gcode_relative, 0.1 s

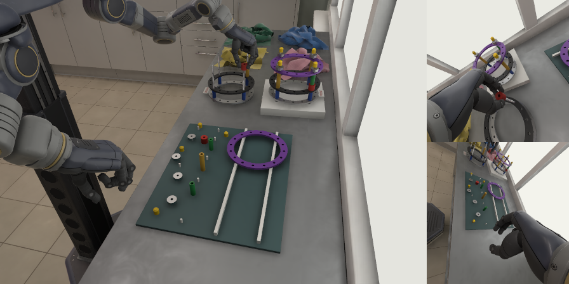R 368 -374 218, 0 0 -100, 57 82 0, 33, tips 14 23 125, 24 71 125, 6 71 126, -10 40 66, -21 39 59. L 502 323 157, 1 -1 -100, -97 -23 -1, 13, tips 14 -31 125, 24 -59 127, 6 -59 125, -10 -43 56, -22 -42 51. Base. Camera 675 -721 641, -22 76 -62, 97 24 -4

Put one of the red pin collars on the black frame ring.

T1 G91 G1 X0.0 Y0.0 Z0.0 A0.0 B0.0 C0.0 S32.4
T2 G91 G1 X-0.1 Y0.5 Z-10.8 A-0.5 B0.2 C0.0 S0.6
